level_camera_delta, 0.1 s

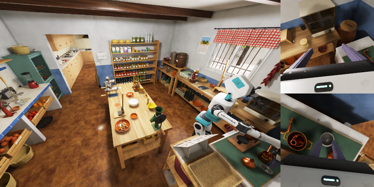R 1267 1041 361, 10 99 -13, -80 0 -59, 42. L 1528 744 1003, 70 71 8, 11 0 -99, 128. Base. Camera 1172, 1 55 83, 100 -1 0

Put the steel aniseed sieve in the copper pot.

R500505500
